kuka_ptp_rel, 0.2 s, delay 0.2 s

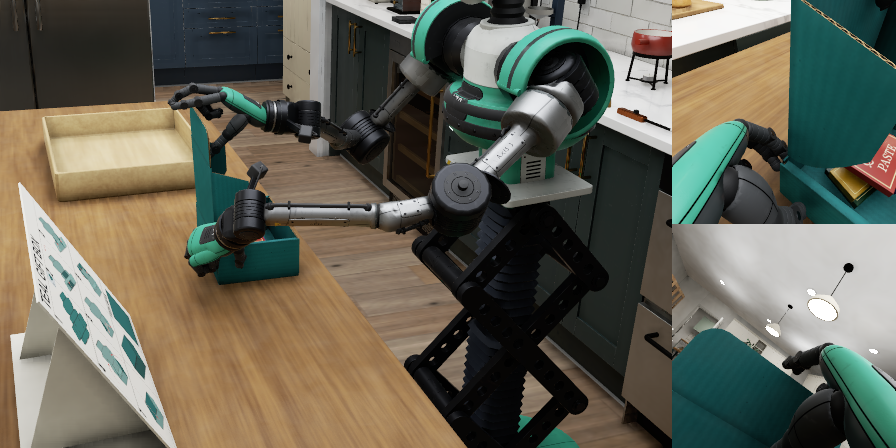R joints 38 16 -45 105 -44 -53 64, 628 -34 1106, 88 -1 -47, 47 1 88, 96, tips 15 -12 123, 23 104 125, 6 107 125, -10 40 66, -21 39 60. L joints 58 25 -45 54 91 -65 -13, 602 96 898, -34 -49 -80, -85 53 4, 42, tips 15 -18 124, 24 -75 125, 6 -75 125, -10 -40 67, -21 -40 59. Torso joints 294. Base. Camera 844 1466 1552, -29 -88 -39, -95 30 2

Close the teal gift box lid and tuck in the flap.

R: PTP_REL {A1 0.07, A2 -0.08, A3 0.00, A4 -0.23, A5 -0.04, A6 0.10, A7 0.08}
R: SET_thumb({thumb_x 1.1, thumb_y -1.0, thumb_z -0.3})
L: PTP_REL {A1 0.05, A2 -0.07, A3 0.00, A4 -0.18, A5 0.02, A6 -0.02, A7 -0.09}
L: GRIP(42.3)
